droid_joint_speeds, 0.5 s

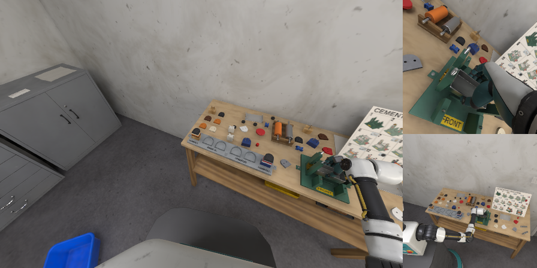R joints 12 45 81 41 -59 9, 482 -540 64, -2 4 -100, 97 -25 -3, 52, tips 16 14 124, 21 81 125, 4 81 126, -12 81 122, -28 78 109. Torso joints 388. Base. Camera 75 9 687, 64 13 -76, 19 -98 -1

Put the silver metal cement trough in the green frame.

[0.17, -0.07, -0.23, 0.05, -0.11, -0.15, 0.61, 0.000, 0.000, 0.000, 0.000, 0.000, 0.000, 0.000, 0.000, 0.000, 0.000, 0.000, 0.000, 0.000, 0.000, 0.000, 0.000, 0.000, 0.000, 0.000]
